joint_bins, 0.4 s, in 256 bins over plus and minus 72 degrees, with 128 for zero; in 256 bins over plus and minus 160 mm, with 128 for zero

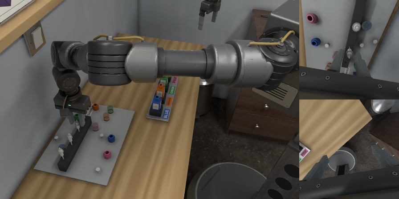R joints 107 33 -112 99 -76 12 155, 541 -265 204, 0 0 -100, 0 -100 0, 110. L joints 100 53 -126 70 -65 15 49, 543 546 105, 0 0 -100, 87 50 0, 30. Torso joints 765. Base. Camera -69 847 815, 48 -55 -68, -73 -68 3

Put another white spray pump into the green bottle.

128 128 128 128 128 128 128 255 128 128 128 128 128 128 128 1 128 128 128 128
